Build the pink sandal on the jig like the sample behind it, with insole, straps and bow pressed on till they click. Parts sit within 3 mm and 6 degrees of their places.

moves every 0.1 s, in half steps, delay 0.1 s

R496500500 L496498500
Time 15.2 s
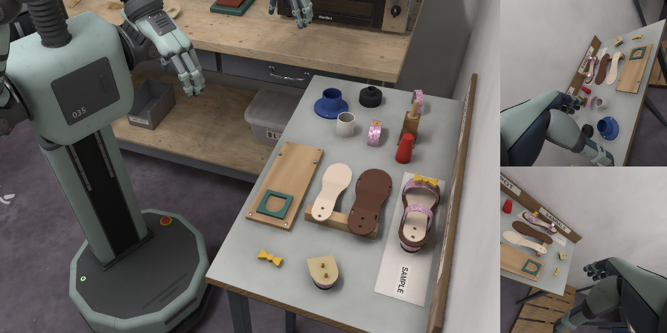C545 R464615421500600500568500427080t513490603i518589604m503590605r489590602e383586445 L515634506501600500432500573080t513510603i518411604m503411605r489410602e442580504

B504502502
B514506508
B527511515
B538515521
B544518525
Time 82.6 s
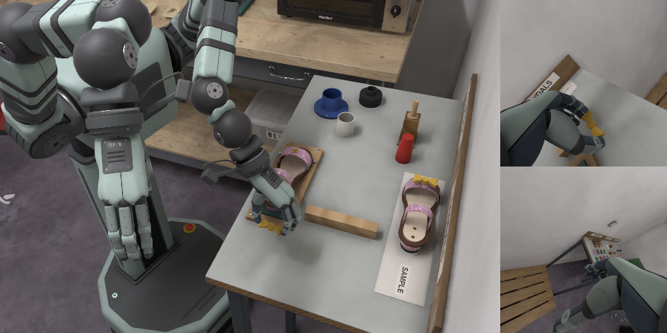C545 R459615342500600500511500401080t513490603i518589604m503590605r489590602e409585411 L502676392492598485413500549044t513490605i517434605m503433605r490440602e482597473

L521452586498494501500
L521462590500494500500
L521470592502494499500
L523476596500494500500
L523480596500494500500
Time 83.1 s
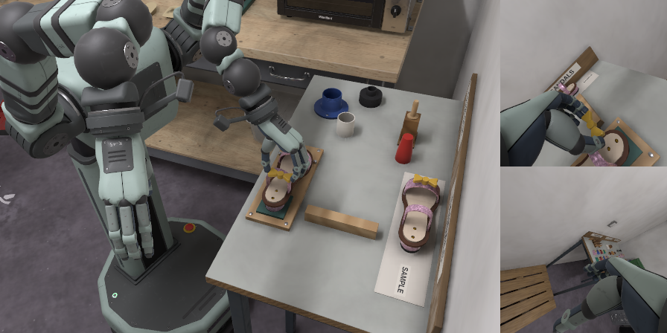C545 R460615342500600500511500401080t513490603i518589604m503590605r489590602e409585411 L508666415493598483410501544044t513490605i517434605m503433605r490440602e486587496

L524486597500494500500
L523494596501494502500
L521504592501494502500e526510583
L520516584500496500500e541526573
L515536562t500482497e545532545
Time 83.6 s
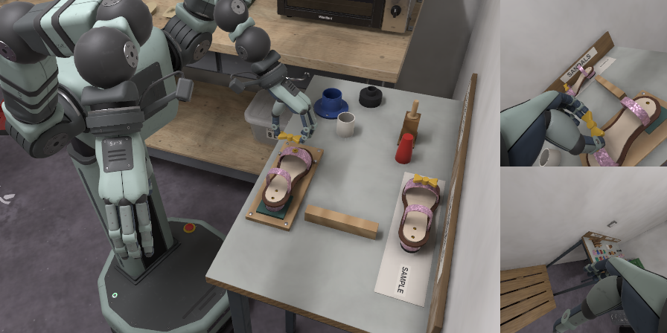C545 R460615342500600500511500401080t513490603i518589604m503590605r489590602e409585411 L514666440493598482408500539044t513490605i517434605m503433605r490440602e492588519

L509552536502498499500e536526509
L503552514
L496540502
L496522500
hold
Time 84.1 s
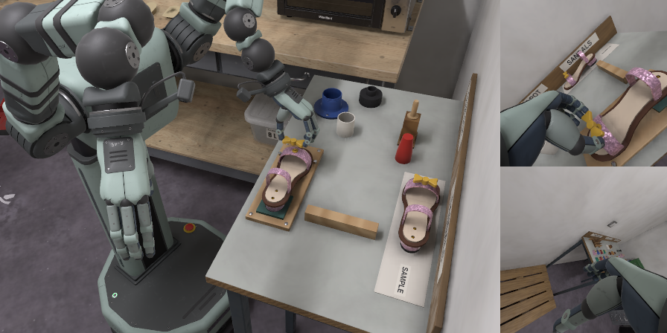C545 R460615342500600500511500401080t513490603i518589604m503590605r489590602e410585411 L516677445493598483408500538044t512490605i517434605m503433606r490440602e498592519

hold
hold
hold
hold
L496500497
hold
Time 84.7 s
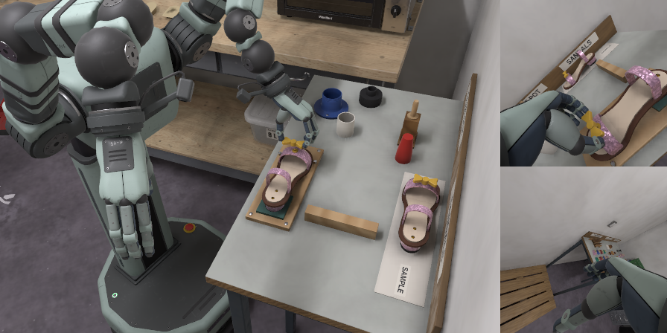C545 R460615342500600500511500401080t513490603i518589604m503590605r489590602e409585411 L516677445493598483408500538044t512490605i517434605m503433606r490440602e498592518

L497498499
hold
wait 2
L500502500502500499500
L503506501505498497500
L503508501505498497500
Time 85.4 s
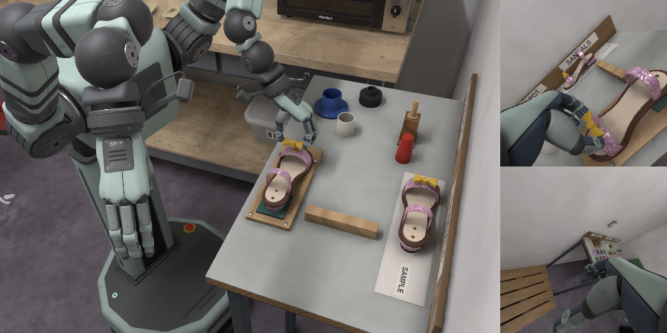C545 R460615342500600500511500401080t513490603i518589604m503590605r489590602e409585411 L516678444494599484408500538044t512490605i517434605m503433606r490440602e498592516

L500508500
L498506501
L498504501
L498504501
L498504501
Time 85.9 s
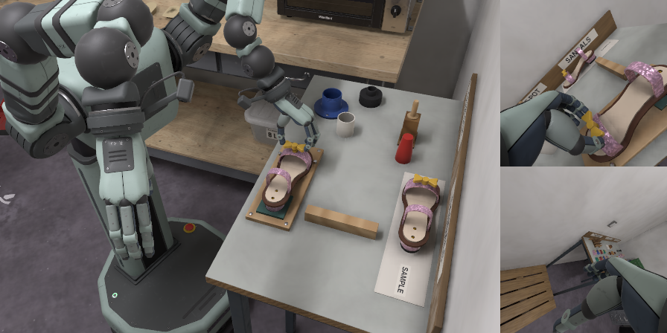C545 R460615342500600500511500401080t513490603i518589604m503590605r489590602e409585411 L516680444495599486407500538044t512490605i517434605m503433606r490440602e498592515

L498504501
L498504501
hold
hold
hold
